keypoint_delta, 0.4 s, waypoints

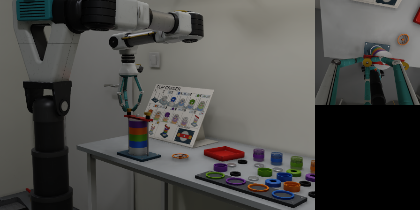R -128 280 1808, 0 100 0, 35 0 -94, 27, tips 0 -21 199, 17 10 199, -17 10 199. Base. Camera 1283, 0 14 99, 100 1 0

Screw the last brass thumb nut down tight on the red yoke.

R500500499511500486487500516t500510496i488493495m511493495
